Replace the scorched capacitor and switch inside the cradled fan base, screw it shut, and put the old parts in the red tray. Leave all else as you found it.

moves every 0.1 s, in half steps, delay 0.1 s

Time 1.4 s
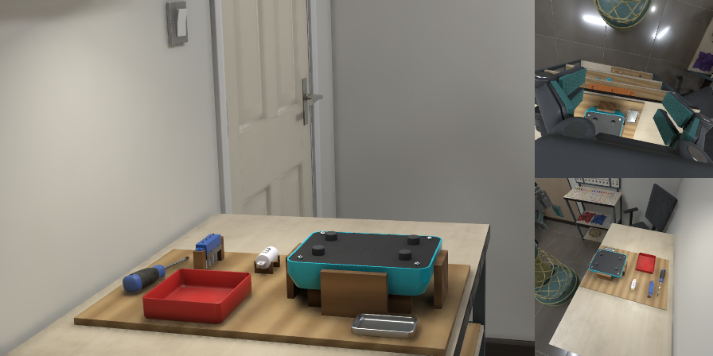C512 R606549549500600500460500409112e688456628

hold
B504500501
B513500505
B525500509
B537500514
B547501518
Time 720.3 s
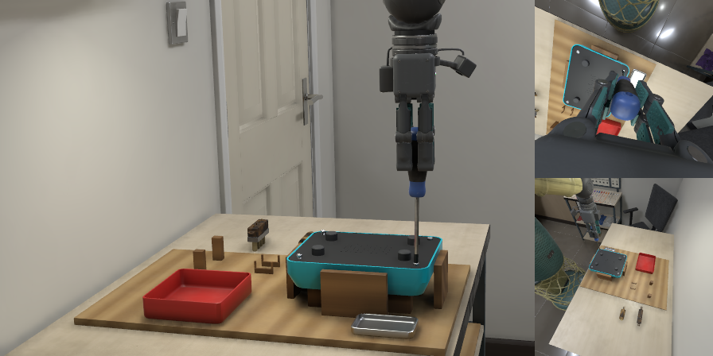C512 R548559560500600500469500405031e610461654

R499506498502618499500
R497506499502620499500e566448403
R498506501503620501500e564456398
R499506503503600501500
R501506502503554501500
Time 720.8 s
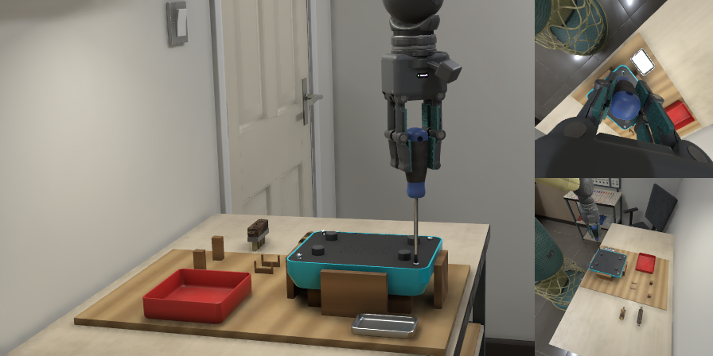C512 R548559560500600499401500483031e627447632

R501506502504516501500
hold
R499506503502500499500
R500500500e495502504
R502490499e490506522
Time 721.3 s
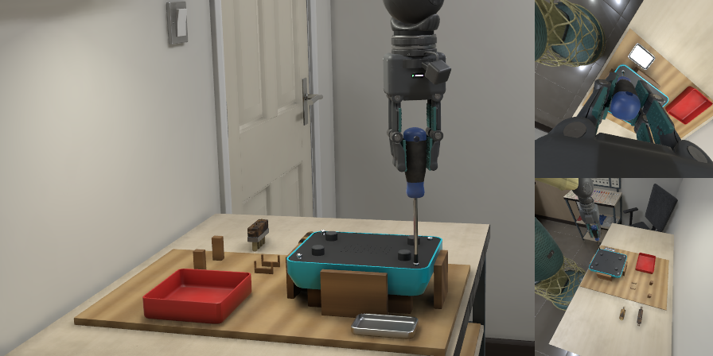C512 R548559560500600499400500499031e631445625

R500482500502482499500e479514547
R500484500500436500500e457528577
R498492501500398500500e440540593
R498498501499384498500e433550593
R499498498499382498500
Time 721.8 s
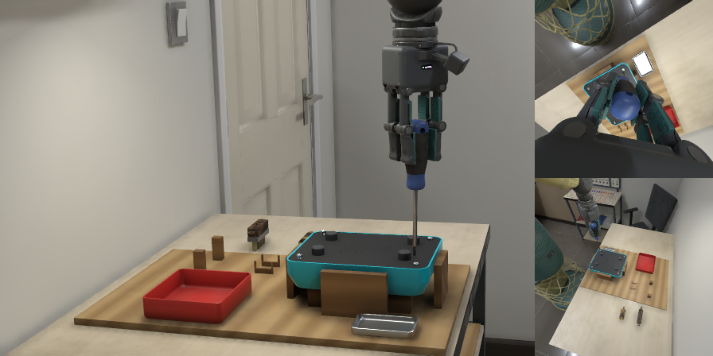C512 R548556560499600501415500447031e622450640

R499498498500382500500e437560577
R500498500500386500500
R501500502499398498500
R500498500500408500500
R501496497500406500500
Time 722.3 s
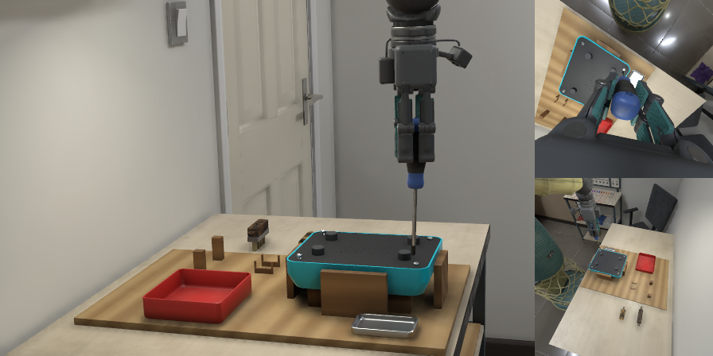C512 R548556561500600500503500400031e607465659

R501498497500394500500e452554539
R498500501500388500500
R498500501500388500500e451566537
R501498497500386500500
R500496500500386500500e454564527
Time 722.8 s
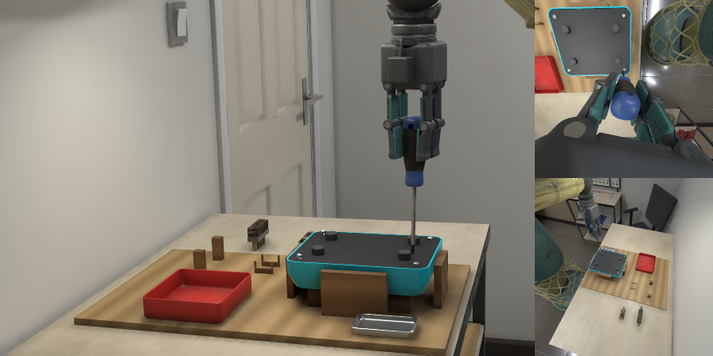C512 R548555560499600500587501450031e594480669

R500496500499388498500
R500500500499390498500e457562518
R499500498500388500500e459564515
R499498498500386500500e460562513
R500498500500388500500e463558510
